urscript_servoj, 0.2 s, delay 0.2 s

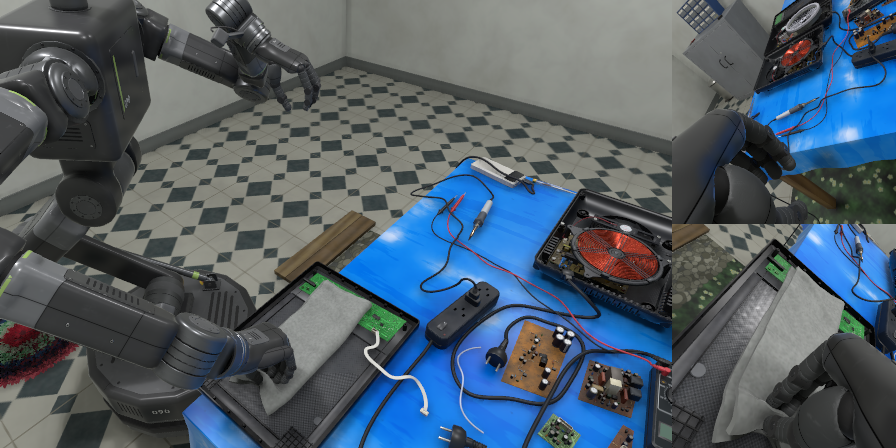R joints 20 95 -53 91 149 -34 -90, 349 -500 25, 2 1 -100, 71 70 2, 5, tips 15 33 126, 22 53 126, 4 54 126, -13 51 122, -28 53 110. L joints 64 7 -47 124 27 -114 48, 434 -22 281, 16 -7 -99, -93 33 -17, 28, tips 15 -25 124, 21 -68 125, 4 -68 125, -12 -69 122, -28 -71 109. Torso joints 222. Camera 428 -914 667, 8 77 -63, 99 -10 0
servoj([0.3419, 1.6579, -0.9315, 1.5958, 2.5964, -0.6013, -1.5651]) # right
rq_move(241) # right
set_thumb([0.015, 0.033, 0.126]) # right
set_index([0.022, 0.053, 0.126]) # right
set_middle([0.004, 0.054, 0.126]) # right
set_ring([-0.013, 0.051, 0.122]) # right
set_little([-0.028, 0.053, 0.110]) # right
servoj([1.1223, 0.1268, -0.8187, 2.1697, 0.4666, -1.9910, 0.8315]) # left
rq_move(180) # left
set_thumb([0.015, -0.025, 0.124]) # left
set_index([0.021, -0.068, 0.125]) # left
set_middle([0.004, -0.068, 0.125]) # left
set_ring([-0.012, -0.069, 0.122]) # left
set_little([-0.028, -0.071, 0.109]) # left
set_torso([0.222])

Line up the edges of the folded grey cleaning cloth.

servoj([0.3437, 1.6604, -0.9222, 1.5920, 2.5807, -0.6236, -1.5495]) # right
rq_move(255) # right
set_thumb([0.016, 0.049, 0.122]) # right
set_index([0.021, 0.044, 0.124]) # right
set_middle([0.004, 0.049, 0.125]) # right
set_ring([-0.013, 0.047, 0.122]) # right
set_little([-0.028, 0.049, 0.109]) # right
set_middle([0.004, -0.069, 0.125]) # left
set_ring([-0.012, -0.068, 0.122]) # left
set_little([-0.028, -0.070, 0.110]) # left
